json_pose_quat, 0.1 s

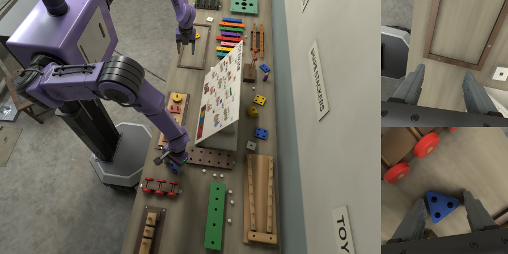R 437 -276 16, -10 -17 -98, -87 49 0, 61. L 400 320 111, 0 0 -100, 100 7 0, 62. Base. Camera 551 -605 950, -6 49 -87, 99 14 1
{"right": {"position": [0.437, -0.276, 0.016], "rotation": [0.084, 0.502, -0.860, 0.048], "gripper": 0.061}, "left": {"position": [0.400, 0.320, 0.111], "rotation": [0.002, 0.683, 0.730, 0.001], "gripper": 0.062}, "base": [0.000, 0.000, 0.000]}

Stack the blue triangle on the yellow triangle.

{"right": {"gripper": 0.036}}
